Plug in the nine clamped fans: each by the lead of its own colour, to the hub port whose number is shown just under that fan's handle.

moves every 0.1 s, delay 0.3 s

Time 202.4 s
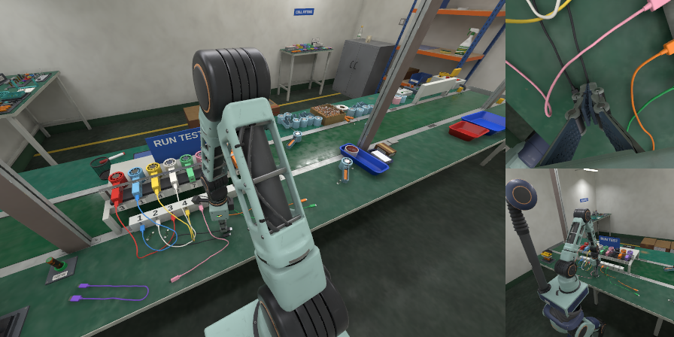C542 R466675352500600500486500599000e487526321

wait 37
R500500500
hold
hold
R500501500
R500500500
hold
hold
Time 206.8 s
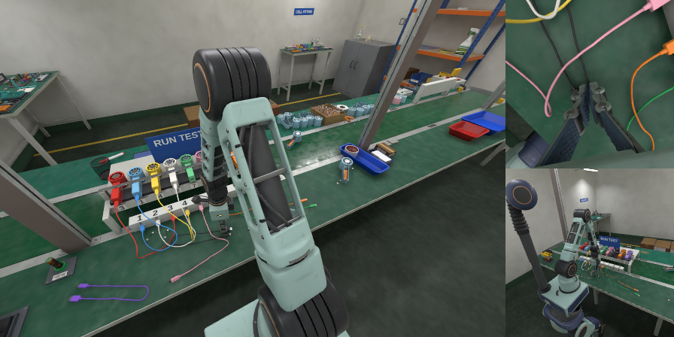C542 R466675352500600500486500599003e487526321

hold
R500500500500500500520
hold
hold
hold
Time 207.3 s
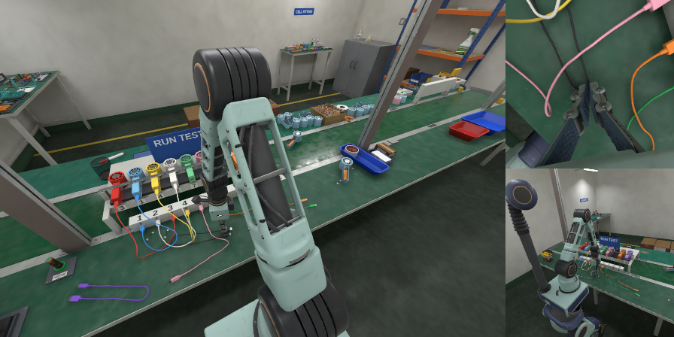C542 R466675352500600500486500599004e487526321

hold
R500500500
R501498500
R503490501
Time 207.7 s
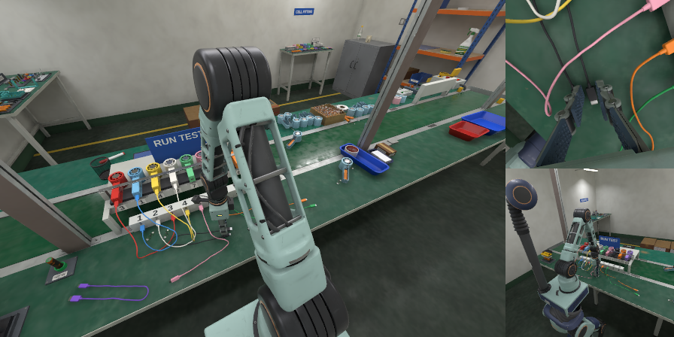C542 R466675352500600500486500599024e487526320

R506480501500500500503
R509475502
R511475502
R510480502
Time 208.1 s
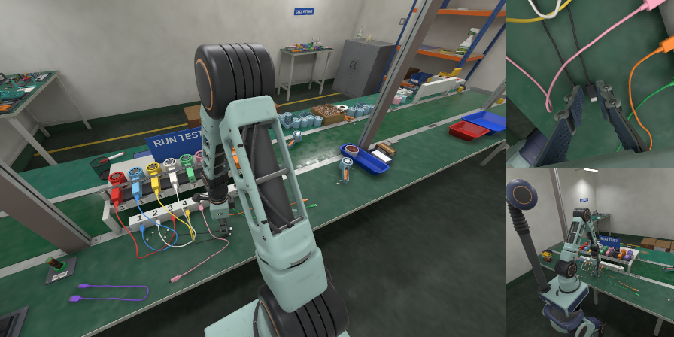C542 R467672352500600500486500599024e488525319

R508488501
R504494501
R501498500
hold
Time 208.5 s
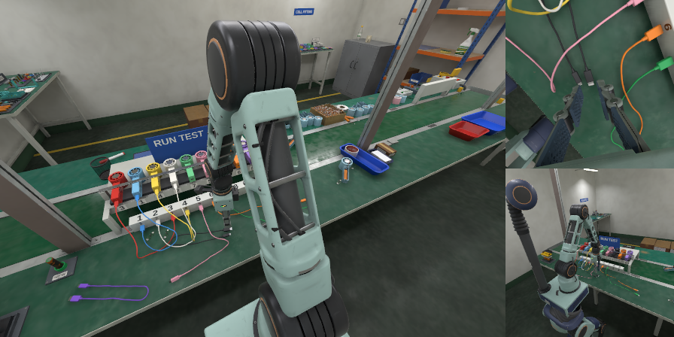C542 R471663353500600500486500599027e494519313

hold
R498505500500500500494
R495510499
R492517499
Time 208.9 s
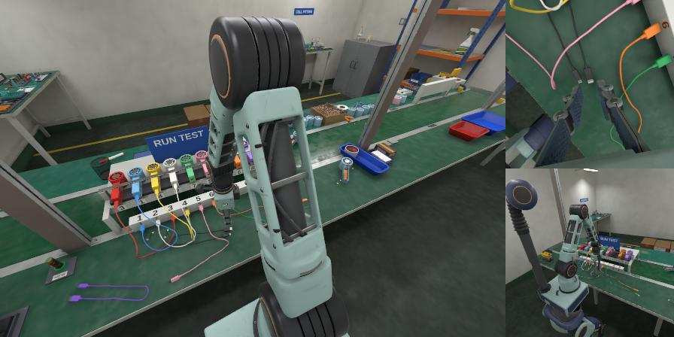C542 R472662353500600500486500599027e495518312

R489521499
R489523498
R491521498500499501500
R495516499
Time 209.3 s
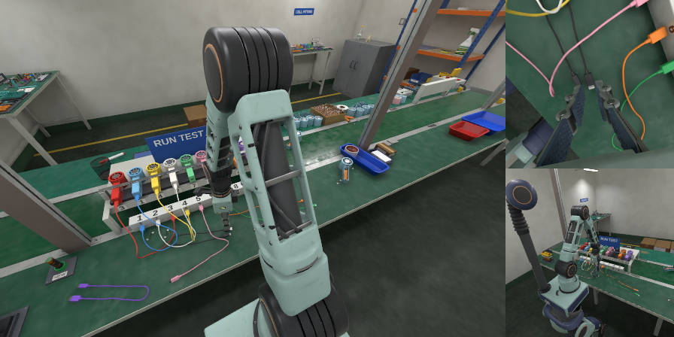C542 R469667353500600500486500599021e493520315

R498511500
R499507500
R500506500
hold
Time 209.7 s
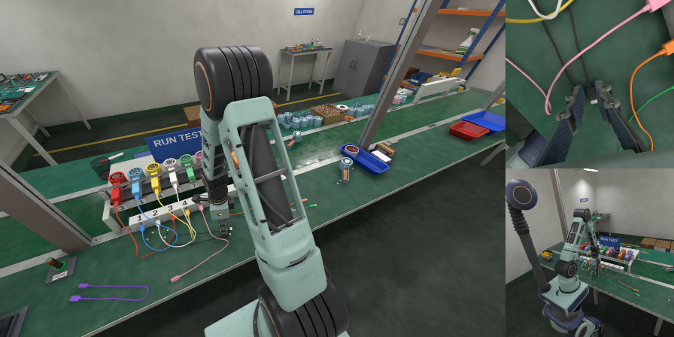C542 R466675352500600500485500599021e488526320

R501506499500500500486
hold
hold
hold
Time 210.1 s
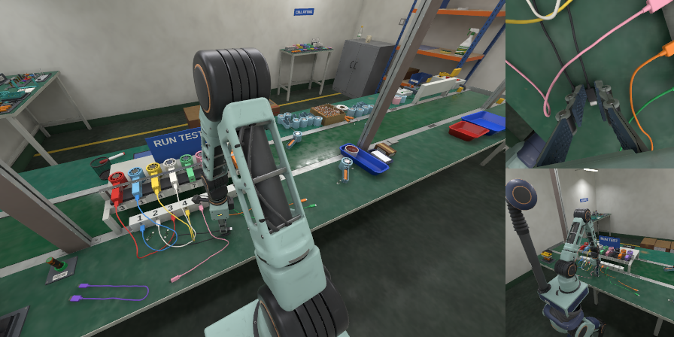C542 R466675353500600500485500599020e487526321

R500506500
hold
hold
hold
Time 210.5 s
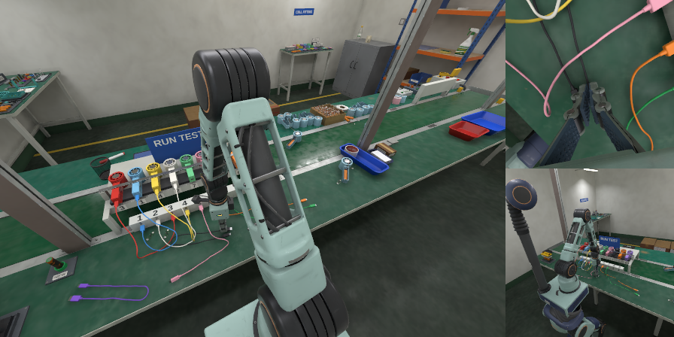C542 R466675353500600500485500599002e487526321

R500499500500500500510
R501494499
R503492494
R505494490
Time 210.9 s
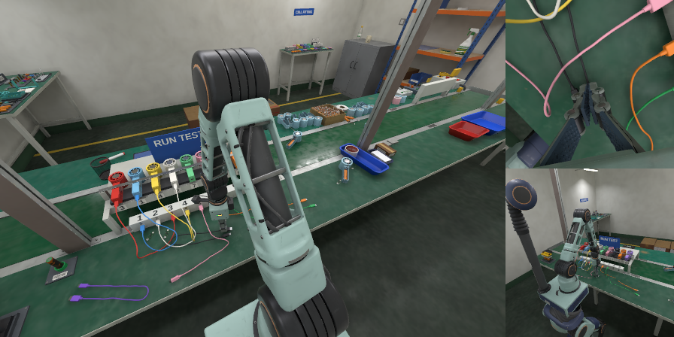C542 R466675353500600500485500599001e486526321

R505500489
R504504491
R503507494
R501507498
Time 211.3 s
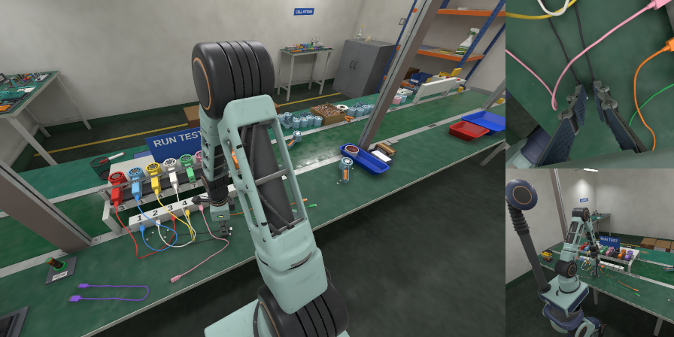C542 R467673349500600500485500599016e488524318

R500506499
R500506499499500500505
hold
hold
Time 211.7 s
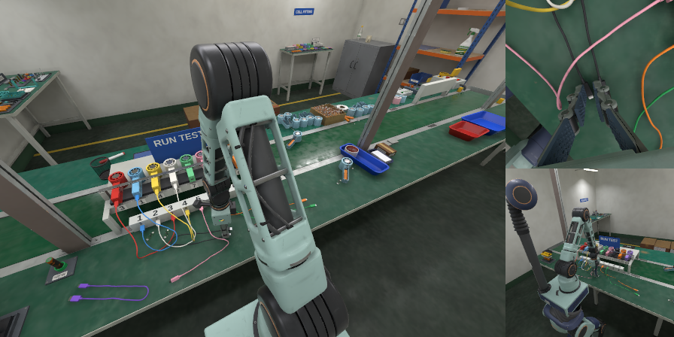C542 R468675348500600500485500599015e487524318

hold
R500506499499500500500
R499506502
R497506506
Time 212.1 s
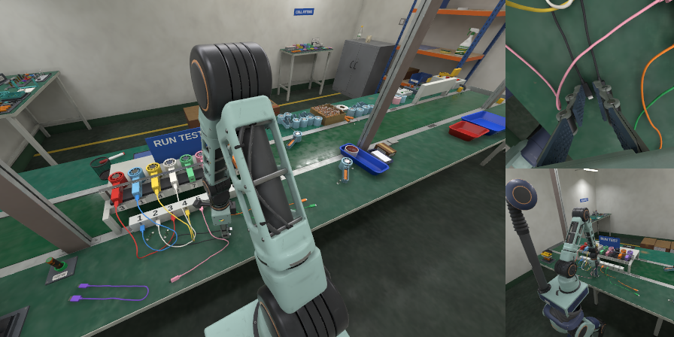C542 R468675348500600500485499599020e487524319

R495506509
R494506512e501507509
R493506514e501507509
R493506514
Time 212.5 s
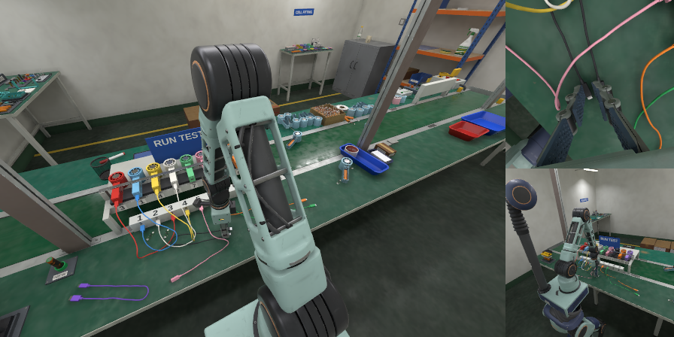C542 R468675349500600499485501599020e487525320

R495506510
R496506506502500501485
hold
hold
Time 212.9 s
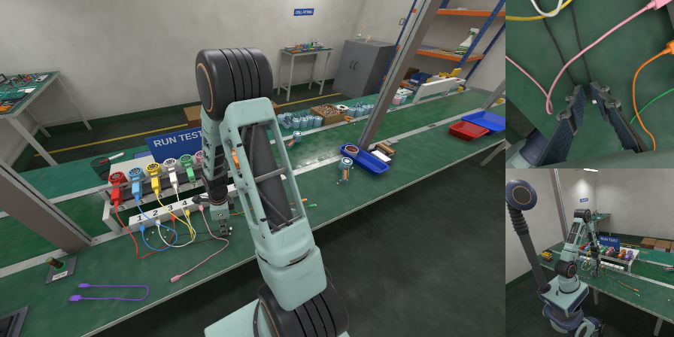C542 R466675352501600498485502599020e487526322

hold
hold
hold
hold
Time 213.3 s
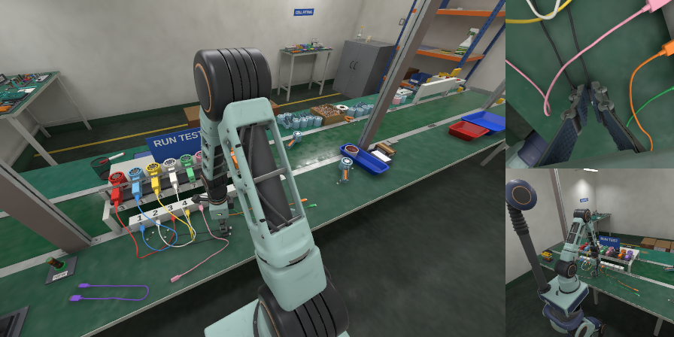C542 R466675353501600500485500599007e487526322

hold
R499503502
R499498503500500501519
R502490503
R506481501
